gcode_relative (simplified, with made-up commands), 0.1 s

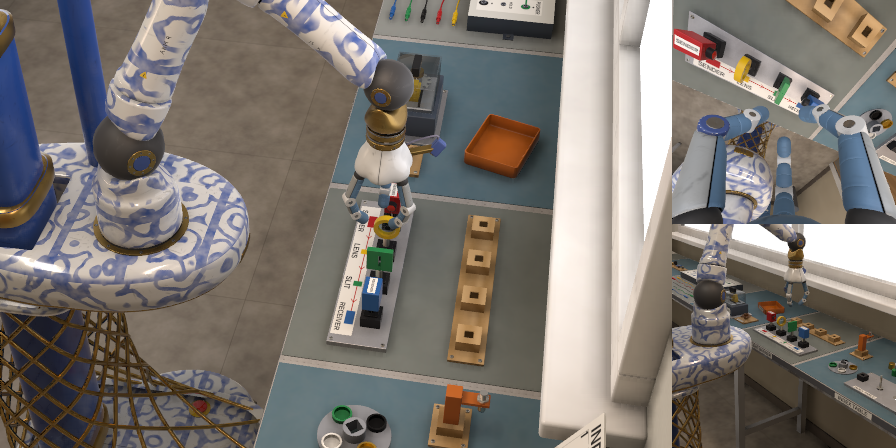R 462 24 189, -2 0 -100, -3 -100 1, 40, tips 0 -28 147, 24 14 147, -24 14 146. Base. Camera 627 -1306 1404, -13 72 -68, 98 18 0

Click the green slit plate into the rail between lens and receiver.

M2
